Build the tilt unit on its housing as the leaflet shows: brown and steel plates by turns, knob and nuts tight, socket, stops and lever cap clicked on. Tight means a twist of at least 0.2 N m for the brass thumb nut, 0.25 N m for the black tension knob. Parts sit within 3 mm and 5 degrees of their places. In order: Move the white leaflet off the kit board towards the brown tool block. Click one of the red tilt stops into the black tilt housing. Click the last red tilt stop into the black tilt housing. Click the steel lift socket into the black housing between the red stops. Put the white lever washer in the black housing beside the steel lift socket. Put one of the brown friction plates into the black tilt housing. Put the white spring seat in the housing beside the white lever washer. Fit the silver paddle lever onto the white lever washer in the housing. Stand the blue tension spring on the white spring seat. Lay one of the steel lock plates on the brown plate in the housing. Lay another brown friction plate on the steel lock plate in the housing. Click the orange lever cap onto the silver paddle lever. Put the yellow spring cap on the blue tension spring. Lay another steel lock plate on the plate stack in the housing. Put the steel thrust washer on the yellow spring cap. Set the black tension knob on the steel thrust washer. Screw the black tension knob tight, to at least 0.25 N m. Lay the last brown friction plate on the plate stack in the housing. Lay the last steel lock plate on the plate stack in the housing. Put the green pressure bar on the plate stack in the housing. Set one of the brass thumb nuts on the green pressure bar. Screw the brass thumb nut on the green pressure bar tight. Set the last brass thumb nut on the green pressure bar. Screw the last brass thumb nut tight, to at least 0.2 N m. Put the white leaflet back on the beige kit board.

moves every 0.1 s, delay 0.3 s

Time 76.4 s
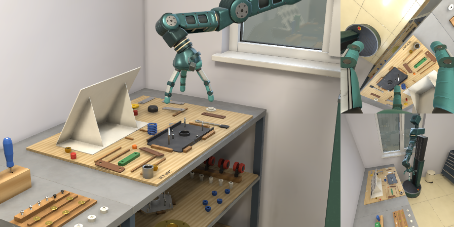C519 R512627677500600500407500536148t500416653i573542653m427542653e554560713

hold
R491500501498497504500
R477500503495493509500e495487505
R465500511494489514500e491475508
R459500521494484517500e489479512
R457500529497481518500
R459502534500480517500
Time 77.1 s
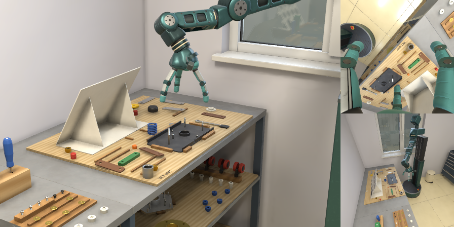C519 R502627680486599493404488525148t500416653i573542653m427542653e552555715

R463502537503480516500e497520518
R467501540506481515500
R471502544508482514500
R475501547510482513500
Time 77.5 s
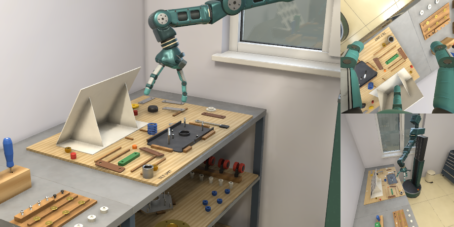C519 R486627692468594486405467500148t500416653i573542653m427542653e549557723

R480502549512482512500
R485502550514482510500
R490502551515483508500
R494502552515483506500
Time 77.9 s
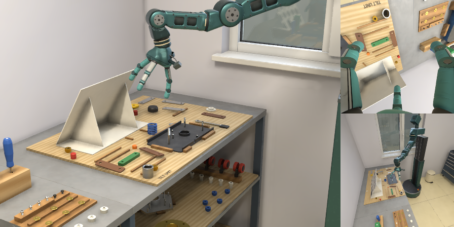C519 R475628712454588487417453470148t500416653i573542653m427542653e551569731

R499502552516483504500
R503502553516483503500
R508503552516484501500
R513503551516484498500
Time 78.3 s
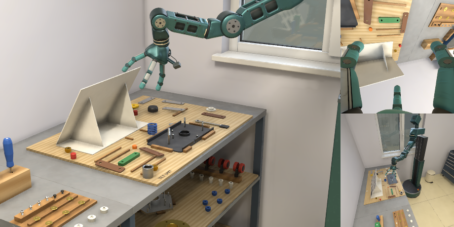C519 R472629734449586494433456441148t500416653i573542653m427542653e554580738

R518503549516483496500
R522503547515483494500
R526504545514483492500
R529504543513483491500
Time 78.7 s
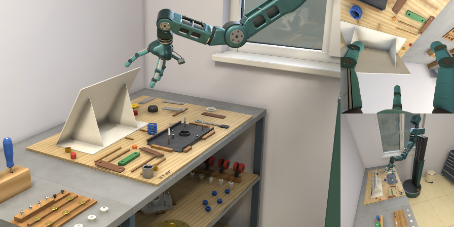C519 R478630759452588501453476415148t500416653i573542653m427542653e560591746

R533505541511482490500
R537505538509482488500
R540505534507482486500
R542506530506482485500
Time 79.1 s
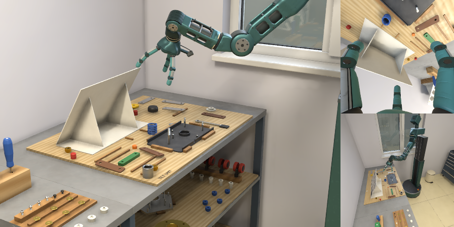C519 R489631775462592506471494404148t500416653i573542653m427542653e568600753

R544508525503483485500
R546510521500483484500
R544512515498485484500
R538514508497489485500
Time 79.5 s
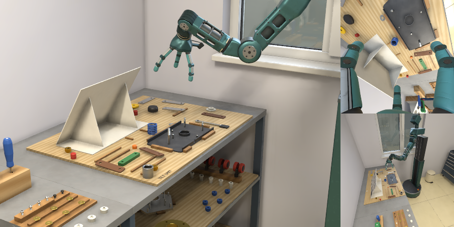C519 R510635789482598505500505400148t500416653i573542653m427542653e578607758

R525512503498494490500
R511506501499498495500
hold
hold
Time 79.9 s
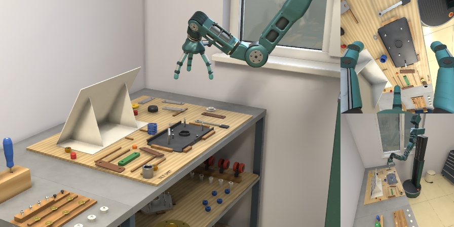C519 R524639792499600500514501401148t500416653i573542653m427542653e584612761

hold
B497500496
B488500485
B475501470
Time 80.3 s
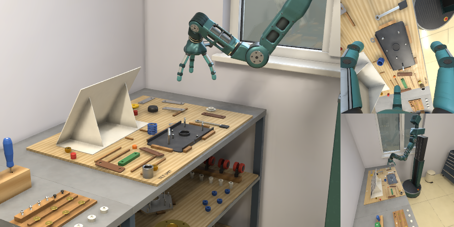C519 R524640792500600500515500401148t500416653i573542653m427542653e584612761

B462501455
R506497499 B452502444
R506497499 B445503434
B439504426
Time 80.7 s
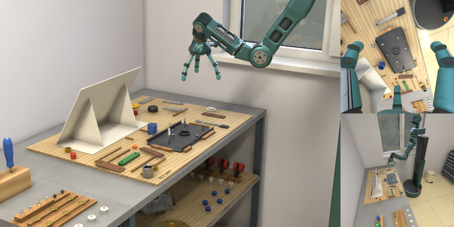C519 R536640798501600500507500400148t500416653i573542653m427542653e594612762

B437504425
R499500500 B437504426
B441504430
B446504436
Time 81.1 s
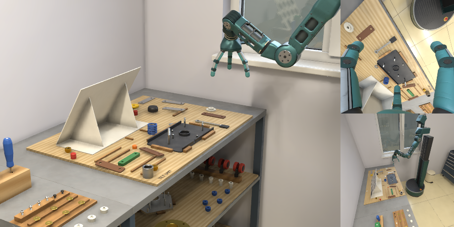C519 R578640809500600500484500401148t500416653i573542653m427542653e622612762

B455503447
R497501500 B465502460
B477501475
B490501489
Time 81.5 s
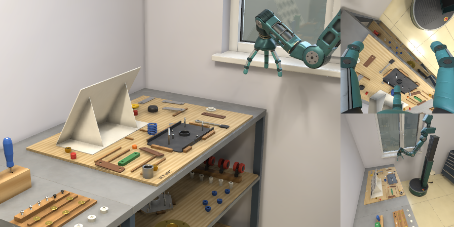C519 R608639811500600500468500405148t500416653i573542653m427542653e646612756

R496502501 B498501501
B501501508
B501501514
B500501520
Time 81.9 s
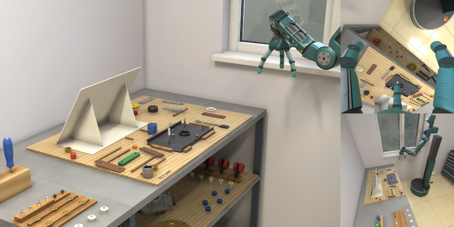C519 R615639809500600500463500407148t500416653i573542653m427542653e652612753

B500501526
R500499498500499500500 B500501532
B500501539
R498501501 B500501544
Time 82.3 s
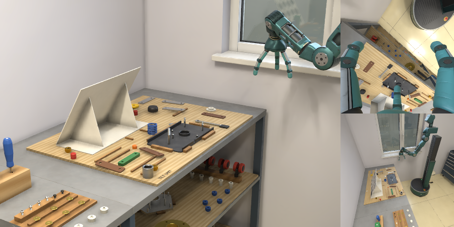C519 R608639804500600500470500405148t500416653i573542653m427542653e649612751

B500501550
B500501554
B499501560
B499501564
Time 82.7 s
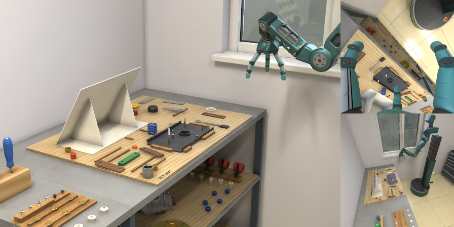C519 R597640793500600500482500402148t500416653i573542653m427542653e644612744

R500500499 B500501568
B500501572
B500501575
B499501578
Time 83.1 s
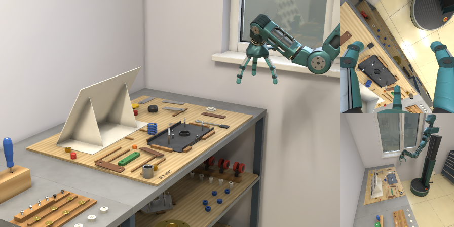C519 R583640773500600500500500400148t500416653i573542653m427542653e638612734

B499501582
B499501584
R500499499 B500501586
B500501587
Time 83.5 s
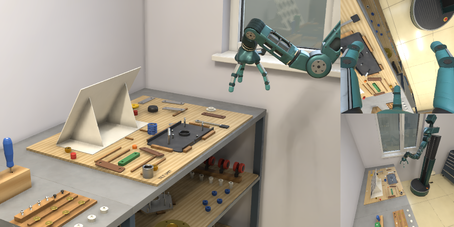C519 R571640746500600500523500403148t500416653i573542653m427542653e633612720

B499501588
B499501589
R501500500 B499501589
B499501589
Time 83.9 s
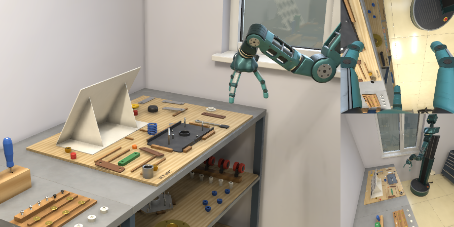C519 R565640713500600500547500411148t500416653i573542653m427542653e632612703

B499501587
B499501586
B499501584
B499502582
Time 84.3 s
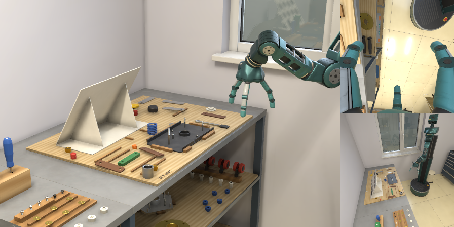C519 R568640678500600500568500426148t500416653i573542653m427542653e635612687

B499502580
B499502576
B498502573
B498502569
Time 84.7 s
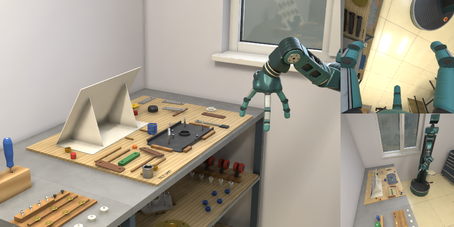C519 R579640648500600500583500445148t500416653i573542653m427542653e642612673

B499502566
B499502561
B499502555
R499500501 B498502550
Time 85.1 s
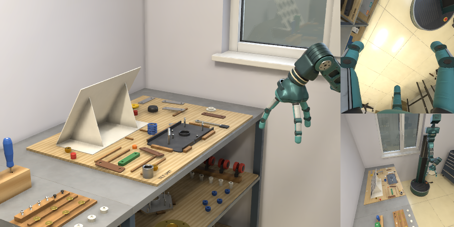C519 R594640626500600500593500463148t500416653i573542653m427542653e650612662

B498502545
B498502540
B499502535
B499502529
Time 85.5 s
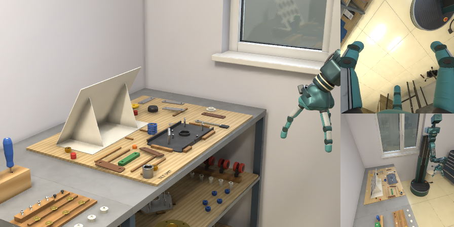C519 R607640611500600500597500478148t500416653i573542653m427542653e657612656

B499502522
B499502516
R499500501 B499502510
hold
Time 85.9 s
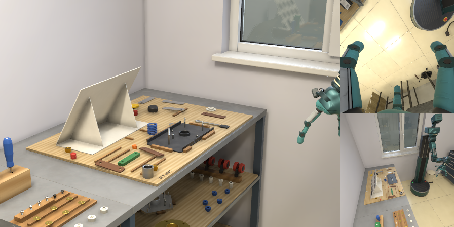C519 R616640604500600500599500486148t500416653i573542653m427542653e662612653

B501503497
B506502489
B511502479
B515502468
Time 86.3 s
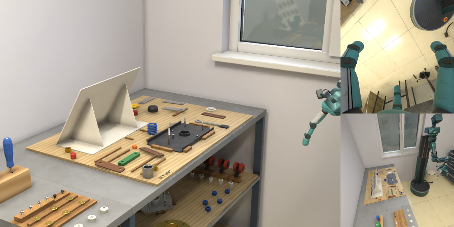C519 R617640602500600500599500488148t500416653i573542653m427542653e663612652

R497501499500501500500 B519502459
B523501451
B527500441
B531500434
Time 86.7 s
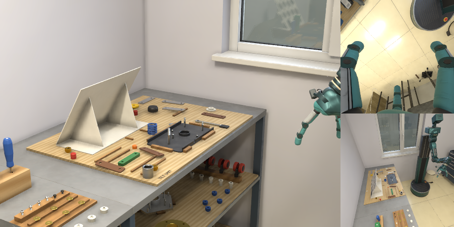C519 R608640602500600500598500482148t500416653i573542653m427542653e656612649

B534499428
B537498421
R498501500 B540497415
B543497413
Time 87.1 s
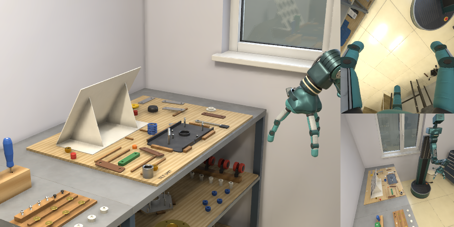C519 R586640607500600500595500468148t500416653i573542653m427542653e640612646

B545496410
R499500501 B548495407
B549495406
B550494407
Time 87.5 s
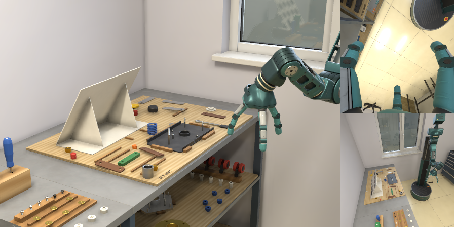C519 R555640620500600500586500448148t500416653i573542653m427542653e617612647

B551494406
B552494407
B552494409
B551494411
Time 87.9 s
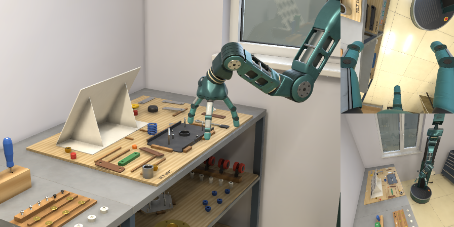C519 R519640648500600500567500426148t500416653i573542653m427542653e590612654

B550494413
B549494417
B548494421
B546495427
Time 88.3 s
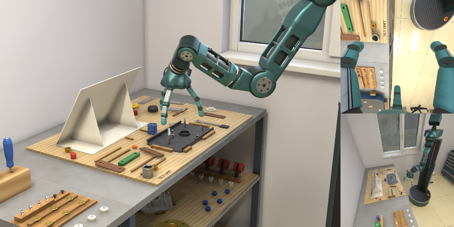C519 R498640676500600500548500412148t500416653i573542653m427542653e565612668

B543495431
B540495435
B537496440
R502499499 B534496447
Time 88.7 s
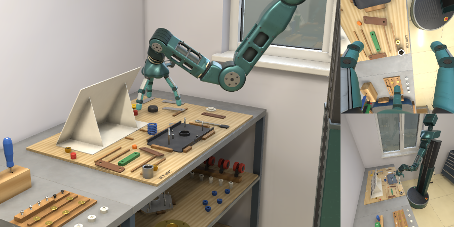C519 R481640713500600500524500403148t500416653i573542653m427542653e546612685

B531497452
B527497458
B523497466
B519498473
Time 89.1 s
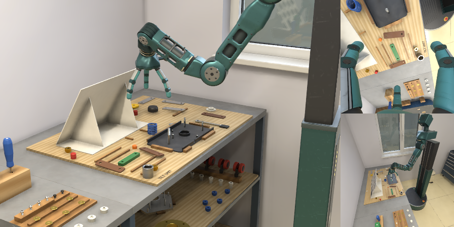C519 R476640739500600500507500400148t500416653i573542653m427542653e535612702

R501499499 B515498481
B510498486
R500499498 B506498491
hold
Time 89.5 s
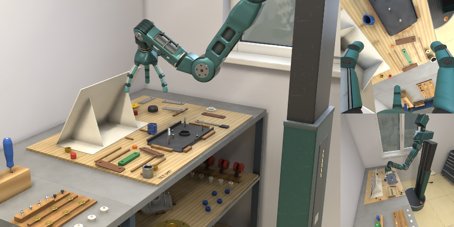C519 R475640751500600500499500400148t500416653i573542653m427542653e529612711

hold
hold
hold
hold
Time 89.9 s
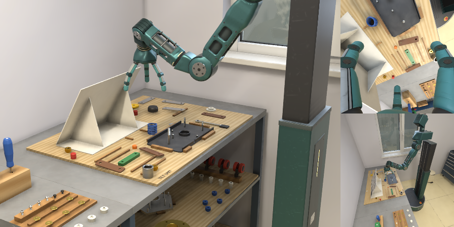C519 R474640753500600500498500400148t500416653i573542653m427542653e528612713

hold
hold
hold
hold
